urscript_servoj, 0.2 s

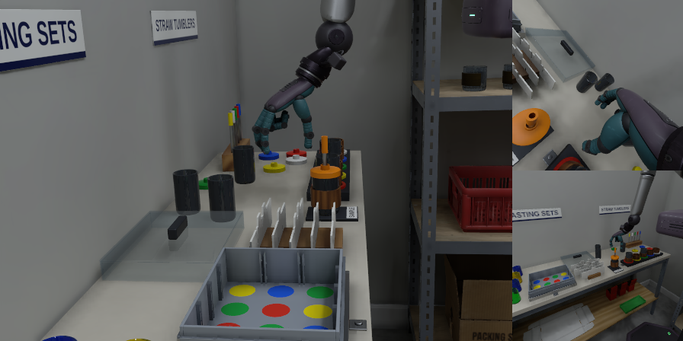R joints 8 62 10 112 -14 -27 -12, 511 61 129, -1 0 -100, 94 34 -1, 75, tips 15 2 125, 24 92 126, 7 92 126, -10 40 65, -22 39 59. Torso joints 899. Base. Camera 373 1251 385, 16 -95 -25, -99 -16 -5
servoj([0.1455, 1.0776, 0.1808, 1.9524, -0.2402, -0.4749, -0.2037])
rq_move(55)
set_thumb([0.015, 0.002, 0.125])
set_index([0.024, 0.092, 0.126])
set_middle([0.007, 0.092, 0.126])
set_ring([-0.010, 0.040, 0.065])
set_little([-0.022, 0.039, 0.059])
set_torso([0.899])
set_base([0.000, 0.000, 0.0000])

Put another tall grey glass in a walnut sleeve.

servoj([-0.0290, 1.0980, 0.1401, 1.7704, -0.0565, -0.3530, -0.1815])
set_middle([0.007, 0.093, 0.125])
set_little([-0.021, 0.039, 0.059])
set_base([0.000, 0.000, -0.0001])
